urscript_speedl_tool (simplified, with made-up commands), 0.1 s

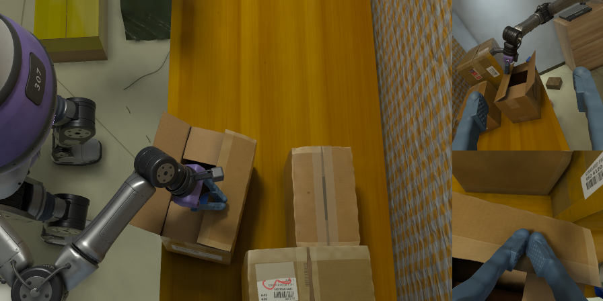R -9 1282 331, 60 79 -14, -22 0 -97, 0. L -158 1070 812, -7 19 -98, -98 16 10, 100. Camera 2263, 1 94 33, 100 -1 0

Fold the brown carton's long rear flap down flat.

right: speedl(in_tool([-0.053, -0.004, 0.027, 0.00, 0.22, 0.02]), a=5)
right: rq_move(255)
left: speedl(in_tool([0.000, 0.000, 0.000, 0.00, 0.00, 0.00]), a=5)
left: rq_move(0)
